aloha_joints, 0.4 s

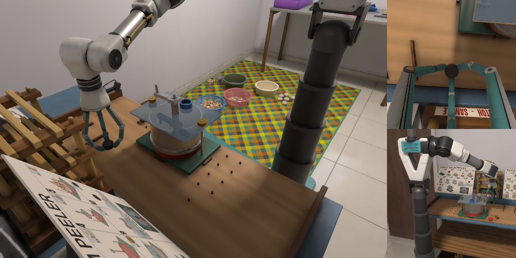R joints 47 45 -63 69 64 -75 -44, 603 -424 67, 0 0 -100, 43 90 0, 30, tips 0 -21 198, 18 11 199, -19 11 199. Torso joints 538. Base. Camera 866 172 567, -60 -53 -60, -65 76 -2
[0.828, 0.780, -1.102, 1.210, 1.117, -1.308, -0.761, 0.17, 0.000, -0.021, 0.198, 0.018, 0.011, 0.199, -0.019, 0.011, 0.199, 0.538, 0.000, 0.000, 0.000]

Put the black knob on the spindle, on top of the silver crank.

[0.853, 1.061, -1.097, 1.686, 1.218, -1.443, -1.326, 0.08, 0.000, -0.005, 0.193, -0.003, -0.002, 0.190, 0.003, -0.002, 0.190, 0.538, 0.000, 0.000, 0.000]
